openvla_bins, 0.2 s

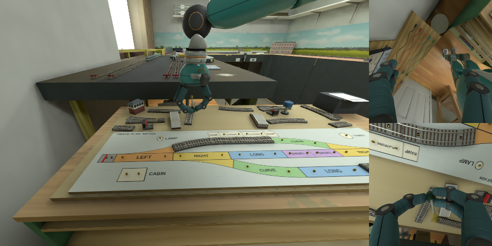R 27 -38 440, -1 87 49, -94 15 -30, 9, tips 0 -15 129, 12 11 131, -12 12 131. L -388 34 -242, 0 87 50, 79 -31 53, 126, tips 0 75 145, 12 -74 147, -12 -74 147. Base. Head -43 30. Camera 252, 0 -87 -49

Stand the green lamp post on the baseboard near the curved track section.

128 128 128 128 128 128 0 128 128 128 128 128 128 128 128 128 128 128 128 128 128 128 255 128 128 128 128 128 128 128 128 128 132 132 149 128 128
